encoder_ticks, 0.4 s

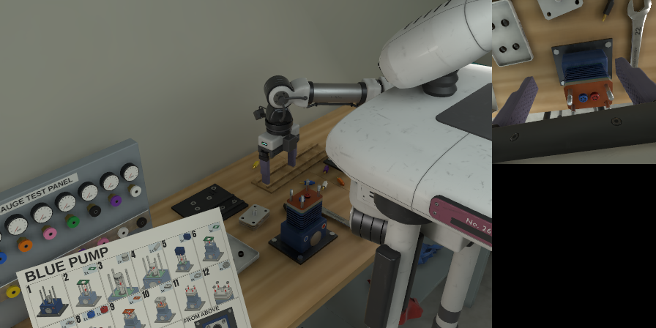R joints 76 104 -72 127 -68 96 -132, 590 -59 1027, 0 0 -100, 10 -99 0, 96. Torso joints 626. Base. Camera -176 713 1751, 64 -55 -54, -67 -74 -3
2916,3230,1230,3495,1275,3136,550,96,626,0,0,2048

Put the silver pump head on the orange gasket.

2824,3171,1089,3436,1141,3074,504,96,626,0,0,2048
